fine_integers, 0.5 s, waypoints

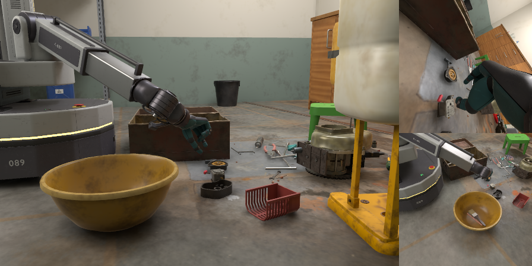R 608 -387 118, 43 -5 -90, 55 81 21, 19, tips 15 21 122, 16 74 123, 7 37 87, -9 31 78, -18 32 70. Camera 361 -1426 375, 22 96 -19, 97 -23 -2
60797,-38741,11775,8440,25585,1192,1921,1520,2119,12201,1555,7419,12288,654,3660,8703,-862,3117,7828,-1833,3186,7045

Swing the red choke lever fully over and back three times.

60774,-38745,9363,8439,25584,1191,1919,1508,2132,12201,1552,7435,12287,652,3584,8705,-870,3089,7829,-1773,3207,7070
